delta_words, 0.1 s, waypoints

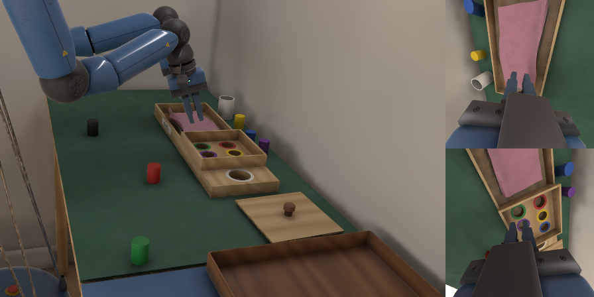R -25 453 1251, 30 95 6, 93 -31 21, 15. L -68 454 1446, 30 95 7, -93 31 -21, 15. Base. Camera 563, 4 39 92, 99 -11 0

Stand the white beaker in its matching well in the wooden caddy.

R up 1 L left 1 away 1 tipaway 0 B500500440
